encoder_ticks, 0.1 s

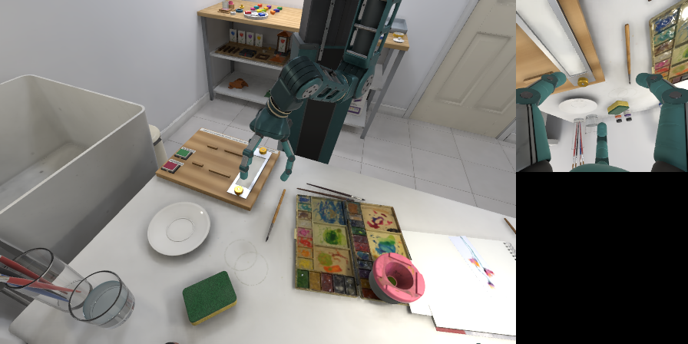R joints 51 -9 122 -27 -103 -69, 262 -263 105, 42 -23 -88, 89 32 33, 116, tips 0 -68 153, 57 33 152, -56 33 152. Torso joints 718. Base. Camera 684 -330 539, -69 10 -72, 10 99 5
2633,1951,3437,1746,878,1261,116,0,-68,153,57,33,152,-56,33,152,718,0,0,2048

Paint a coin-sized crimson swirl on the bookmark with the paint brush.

2640,1985,3398,1856,831,1495,98,0,-62,153,46,27,152,-45,27,152,718,0,0,2048
